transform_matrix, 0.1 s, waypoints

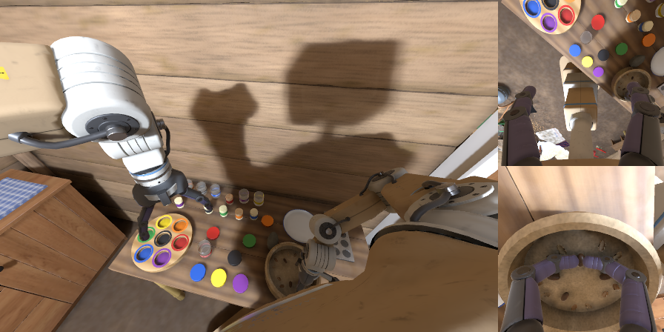R 132 -302 28, 0 0 -100, -44 90 0, 4, tips 0 -11 129, 0 10 130. L 347 -16 390, 0 0 -100, 0 -100 0, 126, tips 0 75 146, 0 -74 147. Base. Head -32 42. Camera 86 -47 745, 63 -39 -67, -53 -85 0
right matrix: -0.897 -0.443 0.001 0.132 -0.443 0.897 0.003 -0.302 -0.002 0.002 -1.000 0.028; gripper: 0.004; thumb: 0.000 -0.011 0.129; index: 0.000 0.010 0.130
left matrix: 1.000 0.000 -0.002 0.347 0.000 -1.000 0.001 -0.016 -0.002 -0.001 -1.000 0.390; gripper: 0.126; thumb: 0.000 0.075 0.146; index: 0.000 -0.074 0.147
base: 0.000 0.000 0.000
head: -0.557 0.732

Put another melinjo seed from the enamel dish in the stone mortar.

right matrix: -0.897 -0.442 0.001 0.132 -0.442 0.897 0.003 -0.302 -0.002 0.002 -1.000 0.029; gripper: 0.014; thumb: 0.000 -0.017 0.129; index: 0.000 0.016 0.130
base: 0.000 -0.001 0.000
head: -0.550 0.735
